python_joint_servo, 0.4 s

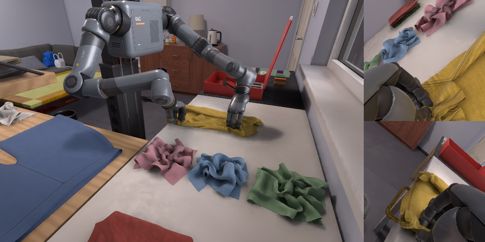R joints -2 39 -13 117 78 -84 -68, 399 -183 775, 0 12 -99, -10 99 12, 0, tips 19 43 120, 25 60 124, 6 60 124, -13 57 121. L joints 58 9 -49 50 77 -58 -48, 631 -82 778, -1 -1 -100, -14 99 -1, 0, tips 18 -46 119, 25 -59 124, 6 -56 123, -13 -56 121. Torso joints 639. Base. Camera 840 -844 1199, -46 75 -47, 85 52 0
right.servo_j([-0.041, 0.679, -0.225, 2.041, 1.367, -1.471, -1.181])
right.gripper.move(0.000)
right.move_thumb(0.019, 0.043, 0.120)
right.move_index(0.025, 0.060, 0.124)
right.move_middle(0.006, 0.060, 0.124)
right.move_ring(-0.013, 0.057, 0.121)
left.servo_j([1.009, 0.153, -0.863, 0.873, 1.339, -1.020, -0.834])
left.gripper.move(0.000)
left.move_thumb(0.018, -0.046, 0.119)
left.move_index(0.025, -0.059, 0.124)
left.move_middle(0.006, -0.056, 0.123)
left.move_ring(-0.013, -0.056, 0.121)
torso.move(0.639)
base.move(0.000, 0.000, 0.000)

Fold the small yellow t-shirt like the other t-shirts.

right.servo_j([-0.039, 0.676, -0.234, 2.041, 1.359, -1.468, -1.177])
right.move_thumb(0.022, 0.069, 0.107)
right.move_index(0.023, 0.040, 0.116)
right.move_middle(0.006, 0.049, 0.120)
right.move_ring(-0.013, 0.054, 0.121)
left.servo_j([1.006, 0.157, -0.862, 0.873, 1.341, -1.022, -0.840])
left.move_thumb(0.022, -0.069, 0.107)
left.move_index(0.023, -0.039, 0.116)
left.move_middle(0.006, -0.048, 0.120)
left.move_ring(-0.013, -0.054, 0.121)
